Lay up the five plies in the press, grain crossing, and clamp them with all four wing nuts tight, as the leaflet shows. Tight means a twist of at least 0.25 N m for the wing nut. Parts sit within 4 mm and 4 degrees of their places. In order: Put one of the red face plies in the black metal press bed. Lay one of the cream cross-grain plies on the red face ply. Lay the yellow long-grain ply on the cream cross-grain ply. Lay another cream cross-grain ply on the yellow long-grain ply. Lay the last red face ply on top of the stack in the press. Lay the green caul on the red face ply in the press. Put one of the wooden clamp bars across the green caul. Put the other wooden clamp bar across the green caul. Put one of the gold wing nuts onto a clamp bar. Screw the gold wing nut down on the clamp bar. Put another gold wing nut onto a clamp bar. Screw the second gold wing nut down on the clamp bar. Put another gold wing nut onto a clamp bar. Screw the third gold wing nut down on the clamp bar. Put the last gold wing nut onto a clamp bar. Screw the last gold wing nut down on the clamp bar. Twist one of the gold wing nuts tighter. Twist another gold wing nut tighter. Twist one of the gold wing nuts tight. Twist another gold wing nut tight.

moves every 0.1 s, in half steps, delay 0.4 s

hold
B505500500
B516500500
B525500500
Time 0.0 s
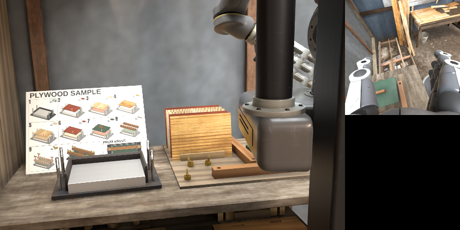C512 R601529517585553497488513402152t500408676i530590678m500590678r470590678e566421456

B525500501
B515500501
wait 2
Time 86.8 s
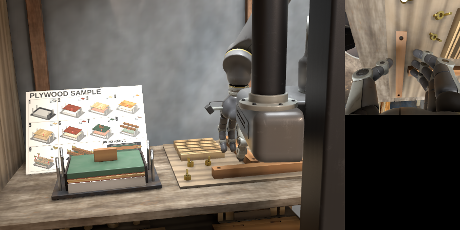C512 R549592521499600508485492599048t500463676i530534678m500534678r470535678e597441490

R500526500
R500524500
R500522500
R500514500
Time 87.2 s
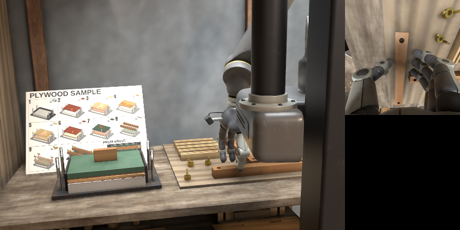C512 R549601521499600508485492599048t500463676i530534678m500534678r470535678e595447496

hold
hold
R500502500t500503501i500496500m500496500r500496500
Rt500504501i500495500m500495500r500495500
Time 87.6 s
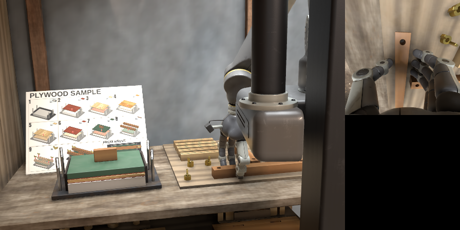C512 R549606521499600507485492599047t500464675i530534678m500534678r470535678e593450498

Ri500495500m500495500r500495500
Rt500505500i500495500m500495500r500495500
Rt500505500i500495500m500495500r500495500
Rt500506500i500495500m500495500r500495500
Ri500495500m500495500r500495500
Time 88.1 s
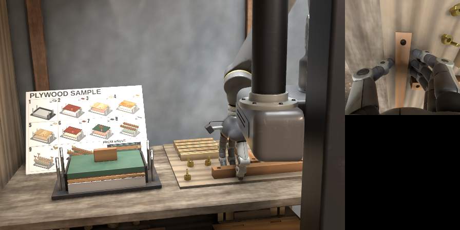C512 R549606520499600507485493599042t500465676i530531678m500531678r470531678e594450498

Rt500505500i500495500m500495500r500495500
Rt500506500i500495500m500495500r500495500
Rt500501500i500499500m500499500r500495500
Rt500510496i500496498m500496498r500496498
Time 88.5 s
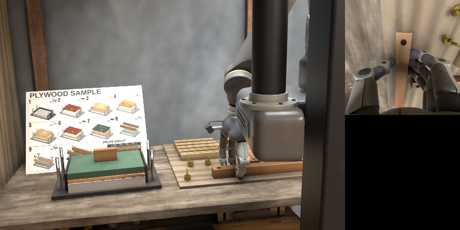C512 R549606520499600507485493599033t500469676i530525678m500525678r470525678e594450498

R500504502t500520492i500491496m500491496r500491496
Rt500528489i500487495m500486495r500487495
hold
Ri500487496
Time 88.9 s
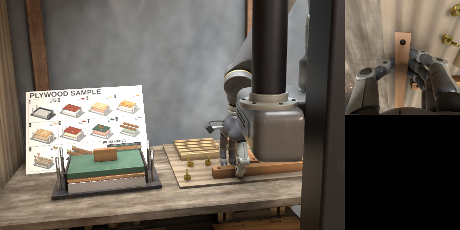C512 R549606521499600507485493599029t500470676i530522678m500522678r470522678e594450498

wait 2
R495474503
R485446503
R461434502
R436436501
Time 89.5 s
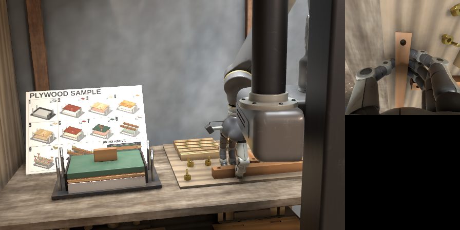C512 R549606521499600507485493599026t500472675i530521677m500521677r470521678e593450499

R417440505e474482489
R411442504e471490494
R411442504
R411442504500498498500
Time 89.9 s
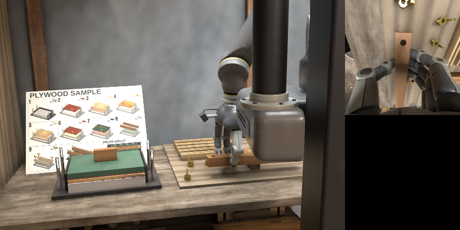C512 R541593521498600508485492599026t500472675i530521677m500522678r470522678e592443493

R409448506
R405456505
R405466505e451514512
R401474504
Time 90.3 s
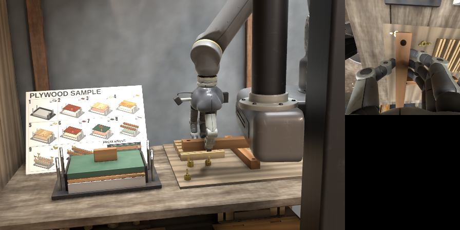C512 R523582522498600508485492599026t500472675i530521677m500522678r470522678e587441492

R401482506
R397488505500498498500
R395492505e427536516
R395494505
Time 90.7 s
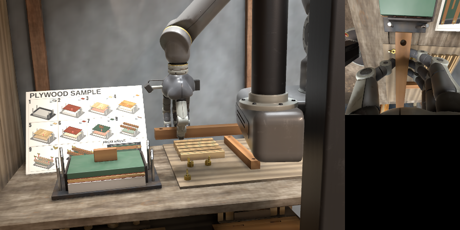C512 R499573523499600508484492598026t500472675i530521677m500522678r470522678e573442493

R397496505
R395498505502498500500
R395498505
R395498505e420552494
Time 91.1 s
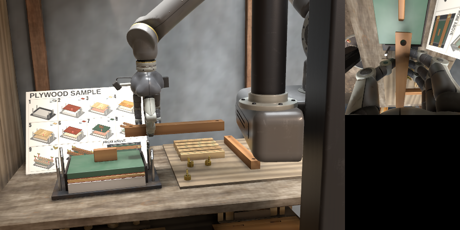C512 R476571524500600507484493598026t500472675i530521677m500522678r470522678e557450496

R395498505e418558489
R395500505502498500500
R399502506t500525491r500486495
R407506505
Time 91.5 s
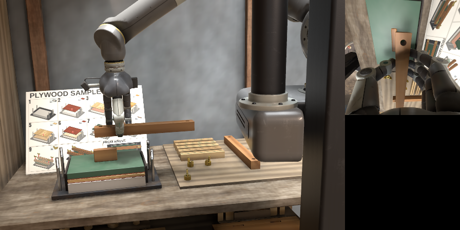C512 R453571525500600507483493598026t500472675i530521677m500522678r470522678e539460495

R434518503
R467530501
R489522504
R499508504
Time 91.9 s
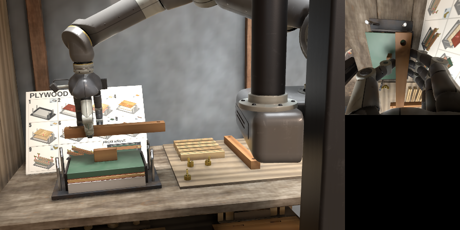C512 R432572525500600507482493598026t500472675i530521677m500522678r470522678e524471492

hold
R502498498500500498500
hold
hold
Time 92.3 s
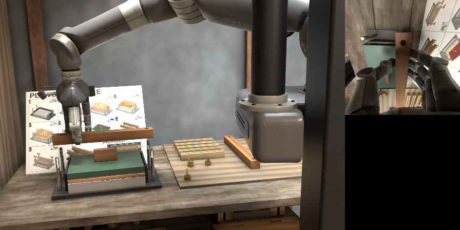C512 R425577526500600508482492598026t500472675i530521677m500522678r470522678e515481488

hold
hold
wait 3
R502502498502500498500
R504508499
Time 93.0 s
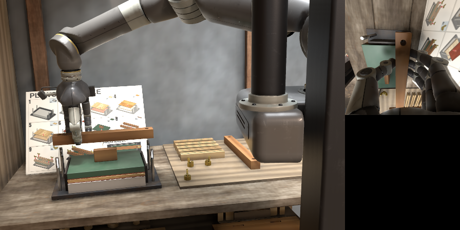C512 R425577526500600508482492598026t500472675i530521677m500522678r470522678e515481487

R502510498
R502510498
R500510498
R500510498
R500510500
R502508500
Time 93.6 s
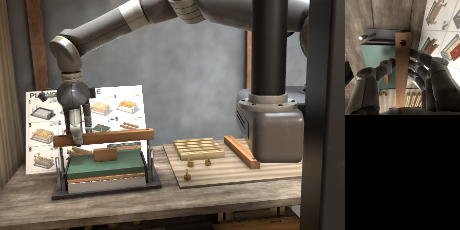C512 R426579526500600509482491598026t500472675i530521677m500522678r470522678e515481488

hold
hold
hold
R500508500
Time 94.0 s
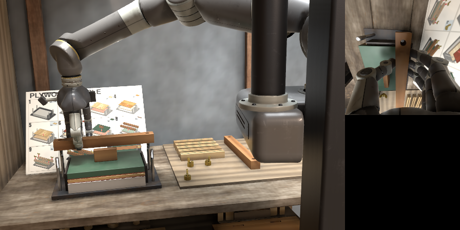C512 R426581526500600509482492598026t500472675i530521677m500522678r470522678e514483488

R500518500
R500522498
R500522498
R502520500
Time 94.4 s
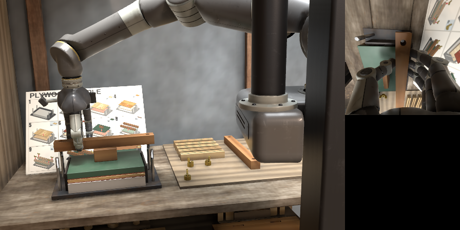C512 R426582526500600509482491598026t500472675i530521678m500522678r470522678e514482488

R502518500
R502510500
Rr500485494
hold
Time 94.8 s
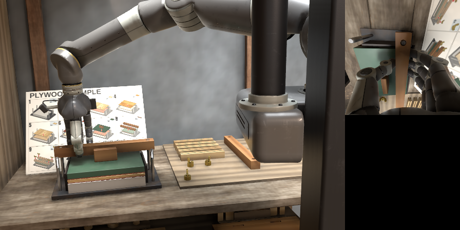C512 R426588526500600509482492598026t500472675i530521677m500522678r470522678e513486488

hold
R500500500t500519493i500490497m500490497r500489496
Rt500506498i500497499m500496499r500496499e502506502
Rt500499500i500501500m500501500r500501500
Rt500498500i500502500m500502500r500502500
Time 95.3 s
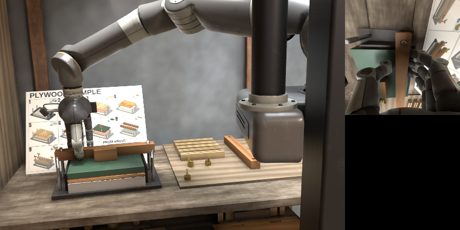C512 R426589526500600509482492598026t500472675i530521677m500522678r470522678e513487488

Rt500497500i500503500m500503500r500503500
Rt500496500i500504500m500504500r500504500
Rt500493500i500509500m500508500r500508500
Rt500492500i500507500
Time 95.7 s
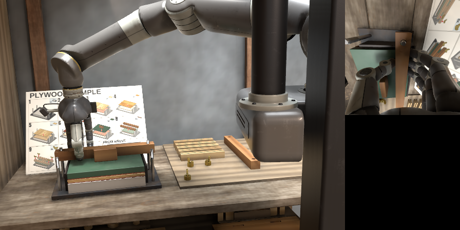C512 R426589526500600509482492598030t500471675i530523678m500523678r470524678e514488488

Rt500492501
Rt500494501
Rt500495501
hold
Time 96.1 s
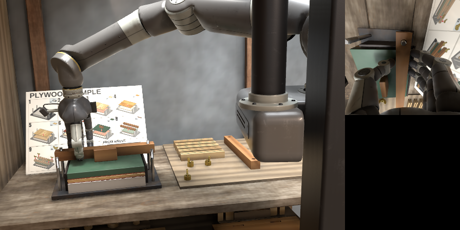C512 R426589526501600509482492598042t500465675i530531678m500530678r470530678e513488488

hold
R502474498t500495500i500502500m500502500r500502500
R506446499
R524440505502494500500t500502500i500502500m500502500
R545456507500486500500t500505500
R573470513498476500500
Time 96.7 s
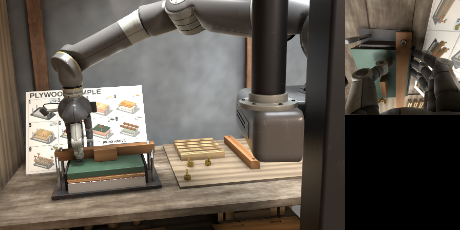C512 R426589526501600508482492598048t500461676i530532678m500532678r470532678e514486488

R594480517498470500500e592444541
R605486517498468500500
R607488518498468500500
R605488517498466500500
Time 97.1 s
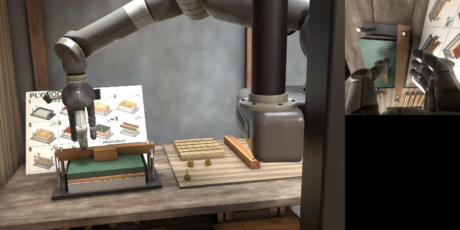C512 R433577527500600509474491596050t500461676i530534678m500534678r470534678e524473492

R605488517498466500500
R607492518498468500500e595468513
R607496518498468500500e594476511
R607502518498468500500e588482508
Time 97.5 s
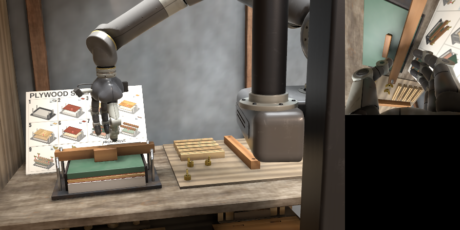C512 R453575531497600509454491588049t500462676i530534678m500534678r470534678e540464498

R605506517498466498500e585486503
R605512517498466498500
R605518517498468500500
R604520519498468500500
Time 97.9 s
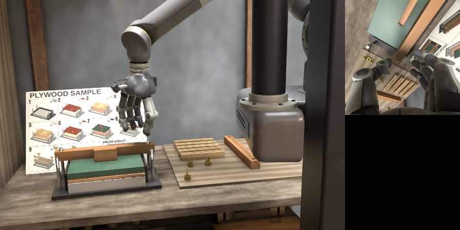C512 R479573535494600508431491571048t500463676i530534678m500534678r470534678e567455501

R604520519498468498500e578506498
R603522517498468498500
R603524517498466500500
R603522517498466500500
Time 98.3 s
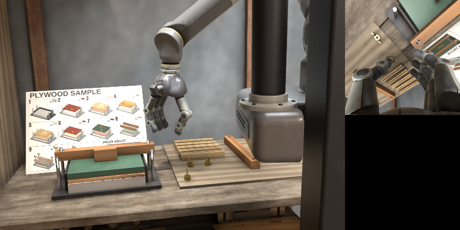C512 R502576539493600506414491551048t500463676i530534678m500534678r470534678e585453501

R605522517500468500500
R605522517500468498500e570516486
R605520517498468498500
R602518519498468500500
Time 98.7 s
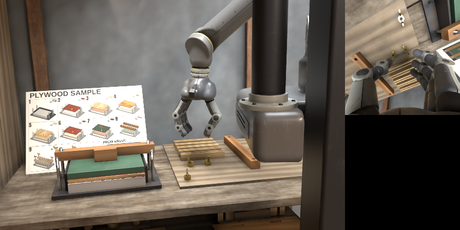C512 R522580543492600503405492530048t500463676i530534678m500534678r470534678e598455500

R598516518500468500500
R577524512500476498500
R550530506500484498500
R522522504
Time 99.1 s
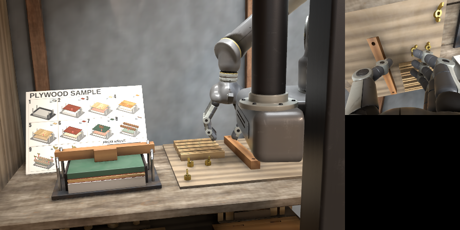C512 R546585547492600501400492505048t500463676i530534678m500534678r470534678e614458497

hold
hold
R500498500500500500500
R500500500
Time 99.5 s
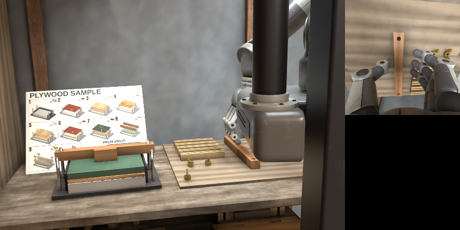C512 R563591550492600499401492486048t500463676i530534678m500534678r470534678e623462495

Re504506501
hold
hold
R498526500
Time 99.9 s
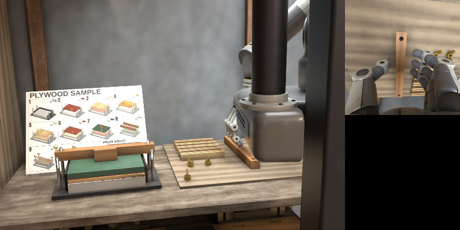C512 R563591550492600499401492485048t500463676i530534678m500534678r470534678e623462495

R498552500
R498554502
R500542500
R500536498
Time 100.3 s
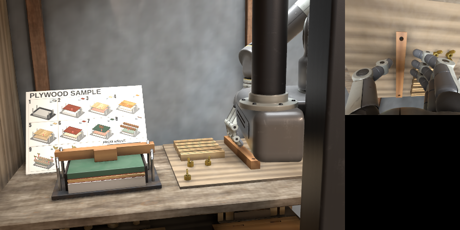C512 R563592550492600499401492486048t500463676i530534678m500534678r470534678e623464496

R500532498
R500518500e503516505
hold
R500502500
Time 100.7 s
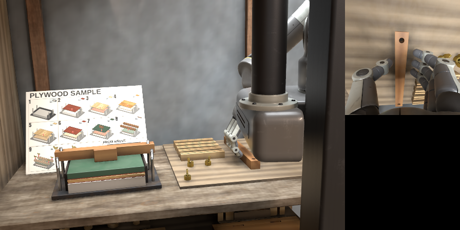C512 R563603550492600499401492486048t500463676i530534678m500534678r470534678e622470499

hold
Rt500504500i500496500m500496500r500495500
Rt500505500i500495500m500495500r500494500
R500502500m500495500
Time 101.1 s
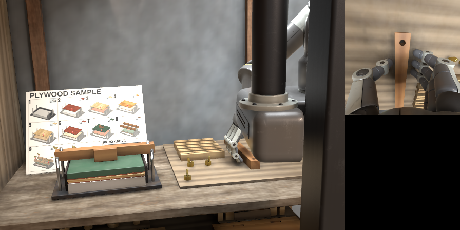C512 R563606550493600499401492486048t500463676i530534678m500534678r470534678e622472500

Rt500505500i500495500m500495500r500494500
Rt500505500i500495500m500495500r500494500
Rt500505500m500495500r500494500
Rt500505500i500495500m500495500r500494500
Rt500499500i500495500m500495500r500494500
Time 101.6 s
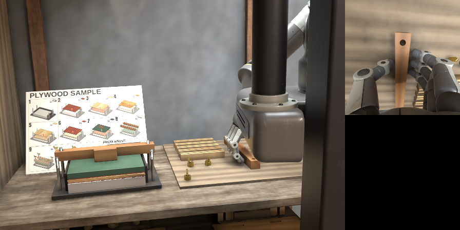C512 R563606550493600499401493486041t500466676i530530678m500530678r470529678e622472500

Rt500499500m500495500r500499499
Ri500495500m500495500r500500499
Ri500495500m500499500
Rt500505499i500499499m500497499r500497499
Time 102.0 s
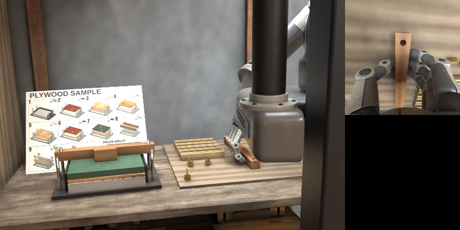C512 R563606550493600499401493486031t500470676i530525678m500524678r470523679e622472500

Rt500515496i500494498m500492497r500492498
Rt500525491i500489496m500487495r500487496
Rt500527489i500487495m500485494r500486495
Ri500487495r500486495
Rt500526490m500485495
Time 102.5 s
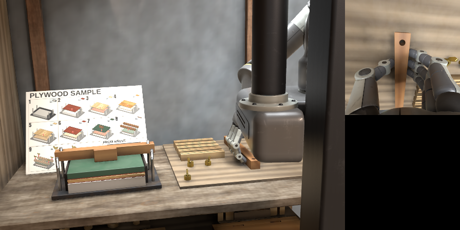C512 R563606550492600499401492486029t500469676i530521678m500521678r470521678e622472500

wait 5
R498502500
hold
hold
hold
R494474499500502500500
R485448495500506500500
R458442485500514500500
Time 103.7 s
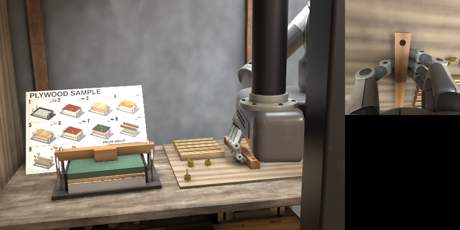C512 R563606550492600499401492486026t500471675i530520678m500520678r470520677e622472500

R430448473500524500500
R412454470500530500500e454462503
R406456469500532500500e450466504
R407458465502532500500e444468505
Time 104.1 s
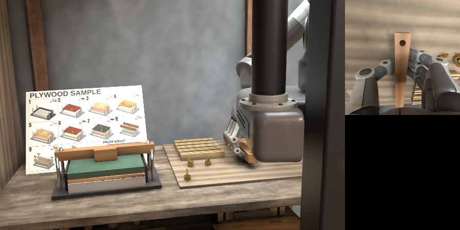C512 R558598549492600499401492491026t500471675i530520677m500520678r470521678e620466498

R405458466502532500500
R405462466502532500500
R405464466502530500500
R403466466500530500500
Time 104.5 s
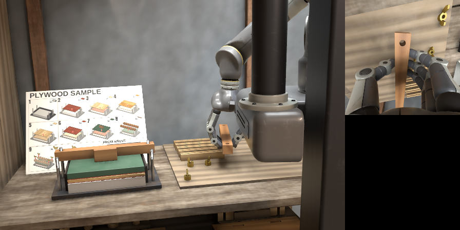C512 R538588541493600501402492516026t500471675i530520677m500520678r470521678e609458499

R403468464500532500500e430486502
R401472465502532500500e430490502
R403476466502532500500
R401478465502532500500
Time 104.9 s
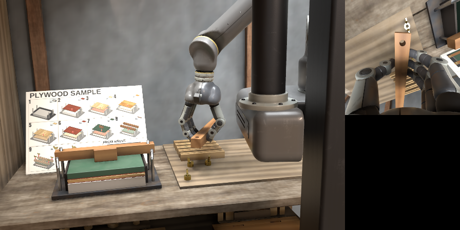C512 R517580533493600503408493539026t500471675i530520677m500520678r470521678e593451499

R401478463502532500500
R399480463502532500500
R401482465502532500500e417510495
R399486465502532500500
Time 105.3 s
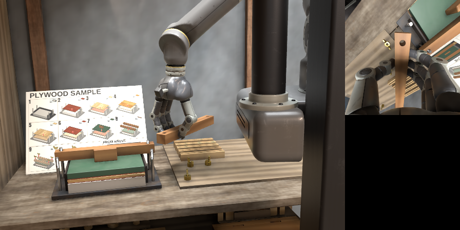C512 R495575525495600505421493561026t500471675i530520677m500520678r470521678e577449499

R399490465502532500500
R399494463500530498500
R399498463500530498500
R399500463502532500500e414534480
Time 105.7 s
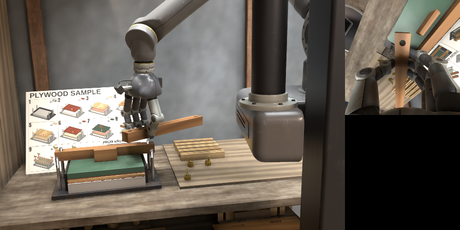C512 R473571517496600507439492579026t500471675i530520677m500520678r470521678e558451497

R399500463502532500500
R401500463502532500500
R409504467502528500500
R437520477502520500500
